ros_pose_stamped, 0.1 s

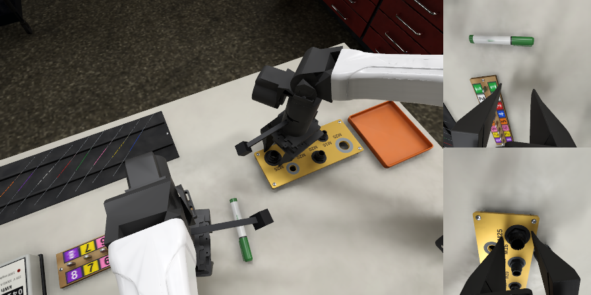R 428 -24 34, 0 -1 -100, 99 13 0, 47. L 321 210 100, 0 -1 -100, -88 47 -1, 51. Camera 241 217 612, 42 -23 -88, -52 -85 -3
right_pose: {position: {x: 0.4282, y: -0.0243, z: 0.0336}, orientation: {x: 0.661, y: 0.751, z: -0.003, w: 0.002}}
right_gripper: {position: 0.0470}
left_pose: {position: {x: 0.3210, y: 0.2100, z: 0.0997}, orientation: {x: 0.513, y: -0.858, z: 0.004, w: 0.001}}
left_gripper: {position: 0.0510}

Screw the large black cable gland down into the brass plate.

right_pose: {position: {x: 0.4278, y: -0.0245, z: 0.0336}, orientation: {x: 0.656, y: 0.755, z: -0.003, w: 0.002}}
left_pose: {position: {x: 0.3211, y: 0.2099, z: 0.0998}, orientation: {x: 0.513, y: -0.858, z: 0.005, w: 0.000}}
